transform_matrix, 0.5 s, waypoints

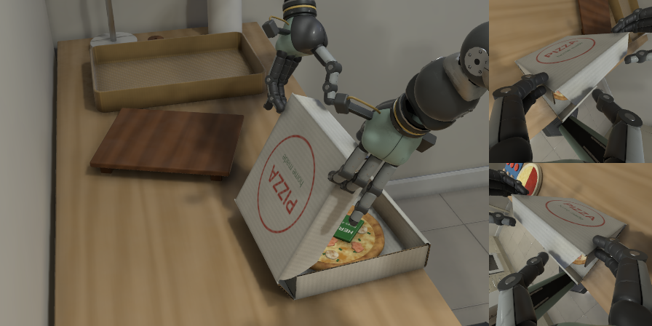R 513 -100 249, 7 63 -78, 65 -62 -44, 73, tips 0 -45 145, 23 43 147, 0 46 146, -23 102 129. L 496 92 250, 19 -60 -78, -53 -73 44, 73, tips 0 44 145, 23 -42 146, 0 -47 146, -23 -100 131. Base. Camera 840 849 791, -18 -81 -56, -97 22 -1
right matrix: 0.756 0.651 0.074 0.513 0.473 -0.621 0.625 -0.100 0.453 -0.437 -0.777 0.249; gripper: 0.073; thumb: 0.000 -0.045 0.145; index: 0.023 0.043 0.147; middle: 0.000 0.046 0.146; ring: -0.023 0.102 0.129
left matrix: 0.829 -0.526 0.189 0.496 -0.326 -0.730 -0.601 0.092 0.454 0.436 -0.777 0.250; gripper: 0.073; thumb: 0.000 0.044 0.145; index: 0.023 -0.042 0.146; middle: 0.000 -0.047 0.146; ring: -0.023 -0.100 0.131
base: 0.000 0.000 0.000

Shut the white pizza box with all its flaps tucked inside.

right matrix: 0.743 0.658 0.120 0.475 0.476 -0.646 0.596 -0.101 0.470 -0.386 -0.794 0.232; gripper: 0.058; thumb: 0.000 -0.044 0.145; middle: 0.000 0.040 0.147; ring: -0.023 0.103 0.129
left matrix: 0.816 -0.532 0.223 0.459 -0.338 -0.755 -0.562 0.086 0.468 0.384 -0.796 0.233; gripper: 0.058; index: 0.023 -0.043 0.146; middle: 0.000 -0.039 0.147; ring: -0.023 -0.103 0.128
